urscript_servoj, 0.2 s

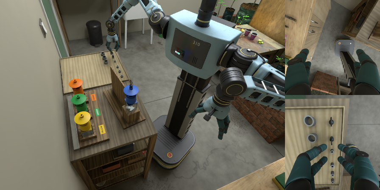R joints 51 122 -108 90 -60 42 -26, 86 -660 923, 0 0 -100, -91 41 0, 26, tips 19 -21 131, 19 21 131, -19 21 131, -19 -21 131. L joints 90 80 -73 133 -78 103 -36, 341 277 1153, 0 0 -100, 0 -100 0, 112, tips 19 66 131, 19 -66 131, -19 -66 131, -19 66 131. Torso joints 803. Base. Camera 808 335 1708, -51 -45 -74, -70 71 5
servoj([0.8945, 2.1376, -1.8916, 1.5748, -1.0468, 0.7251, -0.4451]) # right
rq_move(197) # right
set_thumb([0.019, -0.021, 0.131]) # right
set_index([0.019, 0.021, 0.131]) # right
set_middle([-0.019, 0.021, 0.131]) # right
set_ring([-0.019, -0.021, 0.131]) # right
servoj([1.5767, 1.3922, -1.2673, 2.3144, -1.3567, 1.7974, -0.6241]) # left
rq_move(0) # left
set_thumb([0.019, 0.066, 0.131]) # left
set_index([0.019, -0.066, 0.131]) # left
set_middle([-0.019, -0.066, 0.131]) # left
set_ring([-0.019, 0.066, 0.131]) # left
set_torso([0.803])
set_base([0.000, 0.000, 0.0000])

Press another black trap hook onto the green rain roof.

servoj([0.9355, 2.0339, -1.9957, 1.5006, -1.0141, 0.6531, -0.4773]) # right
rq_move(196) # right
servoj([1.5768, 1.3910, -1.2674, 2.3140, -1.3568, 1.7978, -0.6233]) # left
set_base([0.000, 0.000, -0.0001])
